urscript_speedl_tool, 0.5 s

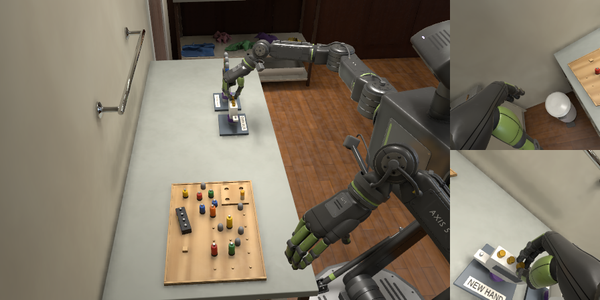R 23 812 1412, -4 100 0, -100 -4 -8, 4, tips 15 36 124, 25 56 126, 6 53 125, -10 43 56, -22 42 51. L 173 613 490, 0 100 0, 96 0 28, 96, tips 15 12 123, 21 -106 124, 4 -106 125, -13 -107 122, -28 -104 102. Base. Camera 949, -1 61 79, 100 1 0

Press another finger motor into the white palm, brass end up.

speedl(in_tool([0.000, 0.000, 0.000, 0.00, 0.00, 0.00]), a=5) # right
rq_move(233) # right
set_thumb([-0.006, -0.031, 0.008]) # right
set_index([0.006, 0.029, 0.009]) # right
set_middle([0.000, 0.009, 0.002]) # right
set_ring([0.000, 0.000, 0.000]) # right
set_little([0.000, 0.000, 0.000]) # right
speedl(in_tool([0.000, 0.000, 0.000, 0.00, 0.00, 0.00]), a=5) # left
rq_move(0) # left
set_thumb([0.000, 0.000, 0.000]) # left
set_index([0.000, 0.000, 0.000]) # left
set_middle([0.000, 0.000, 0.000]) # left
set_ring([0.000, 0.000, 0.000]) # left
set_little([0.000, 0.000, 0.000]) # left
set_base([0.000, 0.000, 0.000])
